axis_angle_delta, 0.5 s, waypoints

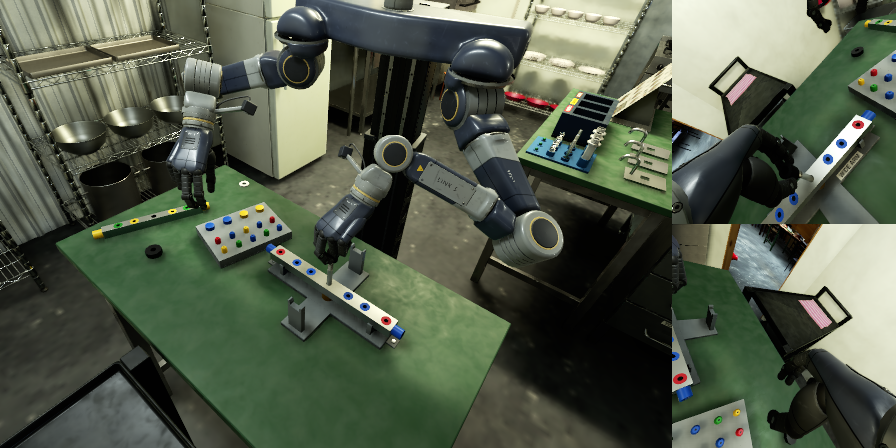R 441 -224 1057, 0 0 -100, 94 35 0, 44, tips 15 17 124, 24 76 126, 7 76 125, -10 40 66, -21 39 60. L 396 66 998, -1 0 -100, -91 41 1, 15, tips 15 -29 124, 24 -59 126, 6 -58 126, -10 -43 56, -22 -42 51. Base. Camera 881 301 1527, -69 -33 -64, -48 88 6

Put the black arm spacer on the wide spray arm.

right position: 0.0 0.0 0.0; gripper: 4.4; thumb: 0.1 -0.1 0.0; index: 0.0 0.0 0.0; middle: 0.0 0.0 0.0; ring: 0.0 0.0 0.0; little: 0.0 0.0 0.0
left position: 0.3 -0.1 -0.5; rotation: -1.00 -0.08 -0.02 2.3; gripper: 0.0; thumb: 0.2 -1.5 -0.4; index: -0.1 0.8 -0.3; middle: 0.0 0.8 -0.3; ring: 0.0 0.0 0.0; little: 0.0 0.0 0.0
base: 0.0 0.0 0.0
